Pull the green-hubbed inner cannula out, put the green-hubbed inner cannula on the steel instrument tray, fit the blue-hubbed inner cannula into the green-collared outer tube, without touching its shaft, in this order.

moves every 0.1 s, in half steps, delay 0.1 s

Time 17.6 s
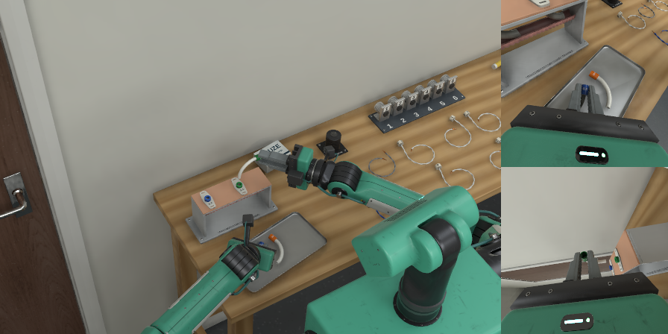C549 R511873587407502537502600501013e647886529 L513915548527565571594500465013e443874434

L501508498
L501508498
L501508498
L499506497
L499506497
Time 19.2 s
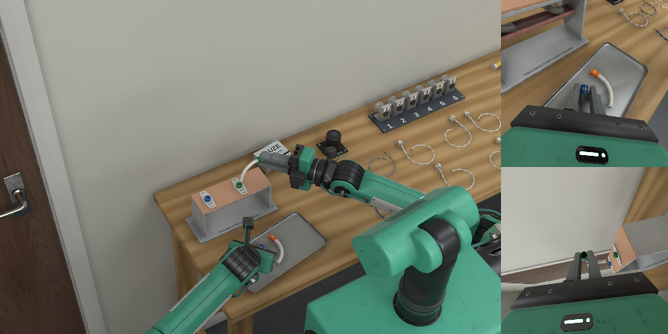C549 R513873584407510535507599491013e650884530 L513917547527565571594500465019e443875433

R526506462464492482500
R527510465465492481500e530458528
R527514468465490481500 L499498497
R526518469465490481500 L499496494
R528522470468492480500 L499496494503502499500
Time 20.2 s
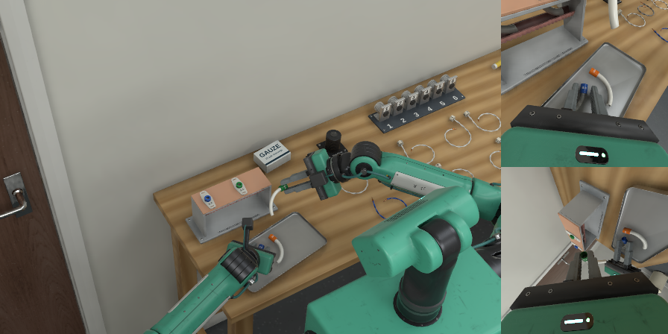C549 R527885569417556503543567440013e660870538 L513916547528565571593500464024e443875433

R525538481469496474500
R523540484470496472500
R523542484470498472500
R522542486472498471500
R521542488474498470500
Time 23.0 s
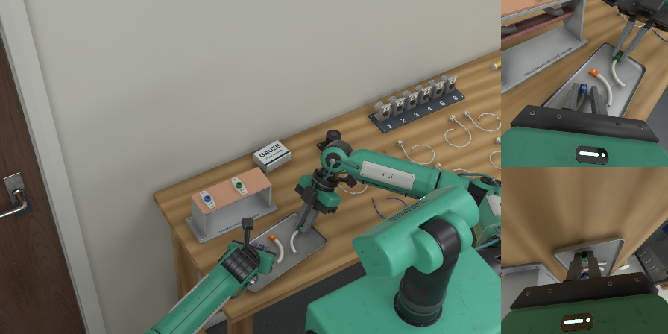C549 R538917563462584461562492422013e643869545 L513916547528565571593500464024e443875433

hold
hold
hold
R501498498500500500511 L501498498500500500476
hold
hold
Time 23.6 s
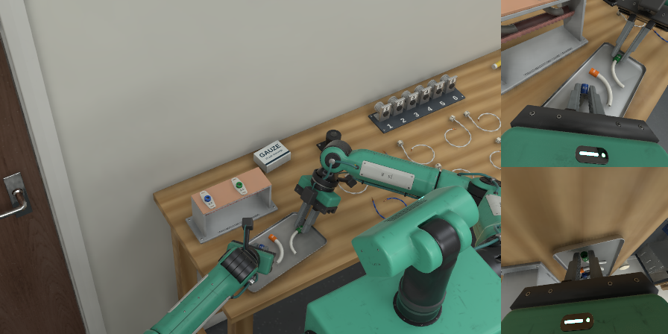C549 R538917563462584461562492422024e643869545 L513916547528565571593500464014e443875433

hold
hold
hold
L498476496
R501494498 L497456493499500497500
R504476501 L497446493499502484500
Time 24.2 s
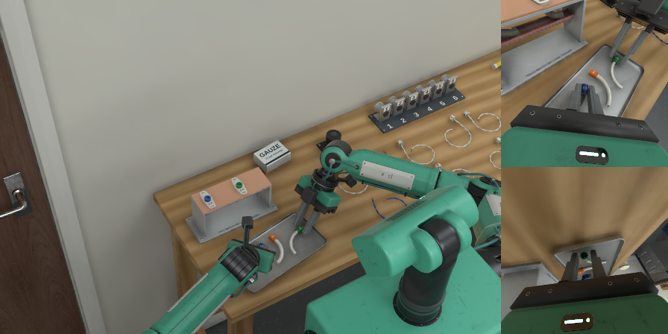C549 R538917563462584461562492422024e643869545 L513912546528565571593499464013e441874433

R508456506501498503500 L500450493496502471500
R511436505505496513500 L499448494493504464500
R513428502510494524500 L500450493492504463500
R514424497514492532500 L501452491489504463500e474458499
R512426494515492535500 L503454492489506463500
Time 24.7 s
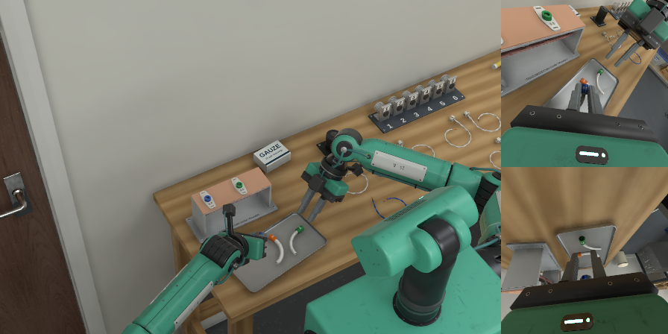C549 R541902564451580465566507425024e652865545 L513899545549558566587469462013e435865430

R510428490515494535500 L500456493489506463500
R506432487518494534503 L500458493488506465500
R504434483519494532500 L502458494485506465500
R502436480519496532500 L504460491485508465500
R501438477520496531500 L504460491485508465500
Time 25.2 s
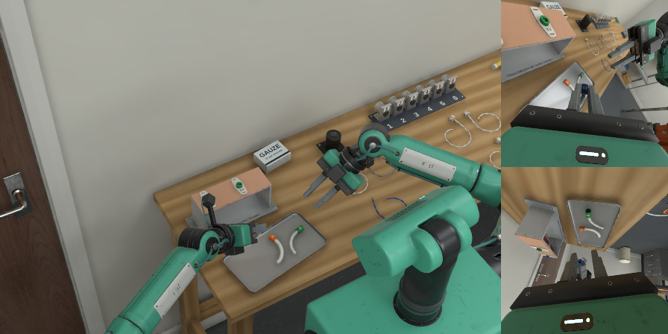C549 R542884561431567474563539432027e666863540 L513889543569546556570439463013e433862429

R498442474522496532500 L504460491484508467500
R494444474523498530500 L505462493481510468500
R492448473523498530500 L505464493481512468500
R490452472523500530500 L505464493481512468500
R487456469524500529500 L503464492480510469500
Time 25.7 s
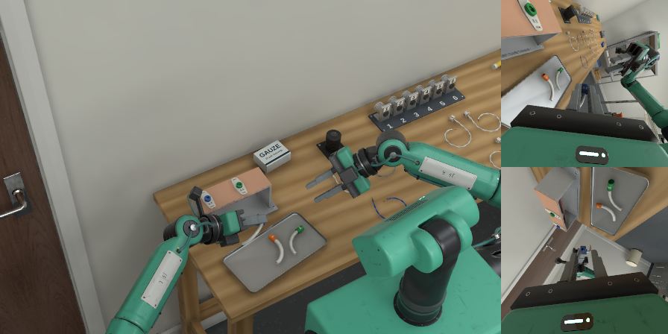C549 R541870554415550485549567445027e674864535 L514879542585532542546416470013e436866431

R483456469526502530500 L503464492479512471500
R479462471527502528500 L503464492480514472500
R475466473527504528500 L502466494479514471500
R472470473528504527500 L502466494478516472500
R468474473526506525500 L502468494478516475500
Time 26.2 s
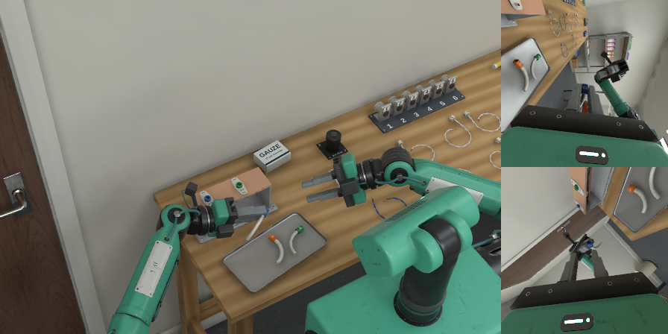C549 R535861547405530497529588463027e676869530 L514870540596515526519403484013e439868436

R464478475526506525500 L502466494477518477500
R462484478529508525500 L502468494477518477500
R459488482527508524500 L501468496477518477500
R464492485519506518500 L502468497477520477500
R471496490512506511500 L499466497476520479500
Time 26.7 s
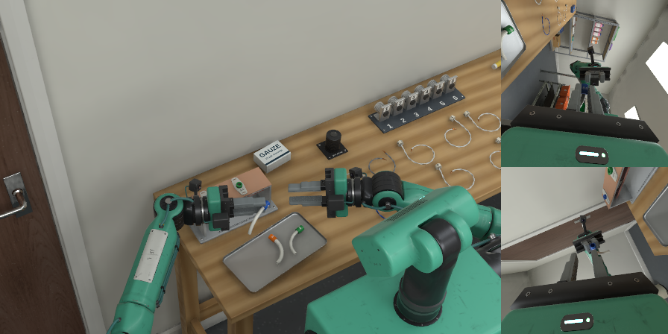C549 R525858543401509507508598484027e667883523 L514862540600497508497400504013e443868443

R485498494 L499474497481516485500
L501482496488512489500
L502488497493508493500
hold
hold
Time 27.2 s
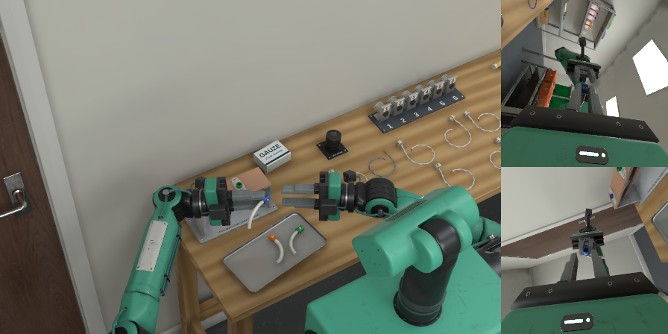C549 R523858542401507509506599486027e664886522 L514858540599488499489402516013e446868448

hold
hold
hold
R499498497
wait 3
R491500499502498501500
R483502500503496502497
R474502502505494503500
R470504501505494503500e481486528
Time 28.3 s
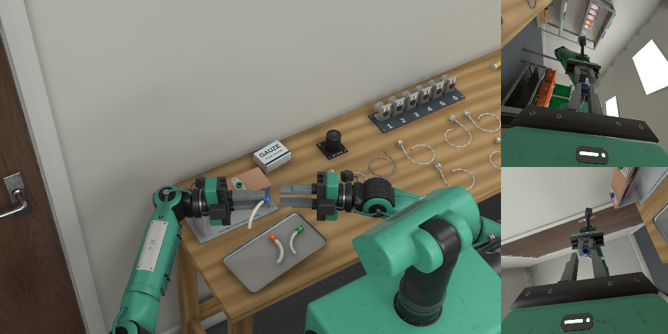C549 R520858543400506508505599487024e661885524 L514858540599488499489402516013e446868448

R471502500505496503500
R477500499
R485498497
R491498499
hold
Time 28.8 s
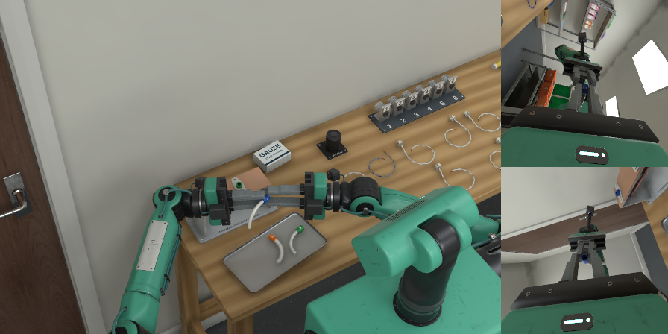C549 R514859543400504505504599490024e657886526 L514858540599488499489402516013e445868448

R499498497
R499498497
hold
R499498497500500500476
hold
hold
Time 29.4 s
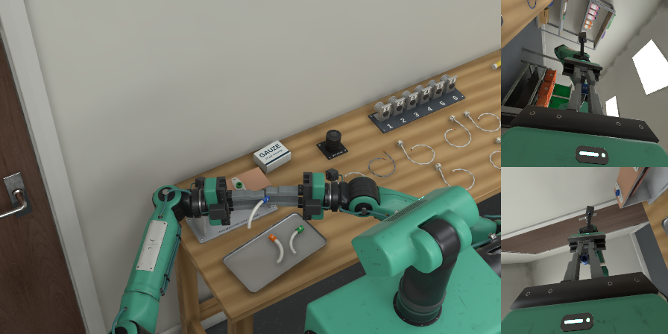C549 R514859543400504505504599490013e656886526 L514858540599489499489402516013e445868448

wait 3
L501498498500500500514
hold
hold
L502498497
L495498497500500500503
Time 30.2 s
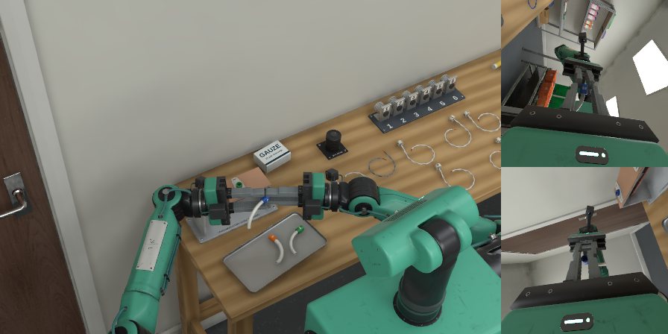C549 R514859543400504505504599490013e656886526 L514858540599489499489402516027e445868448

L483500496
R503498495501504498500 L466502493500500500504
R510496492501512498500 L451504490
R513500509503520499500 L443504485500500500505
R514506539506530502500 L443502480
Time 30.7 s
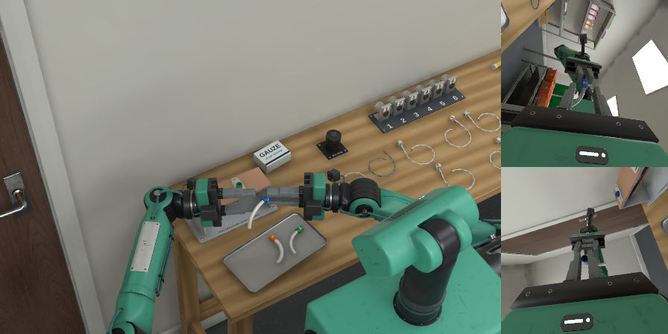C549 R515859543401505511504599490013e654892520 L506859539599489499489402516039e443867445

R511512573506530502500e474536460 L443502480
R502520596507524500500e479510495 L440504481
R494526608507518500500e481490524 L447502485
R488530606506514499500e482480536 L461502490
R487532603506510499500 L477500494
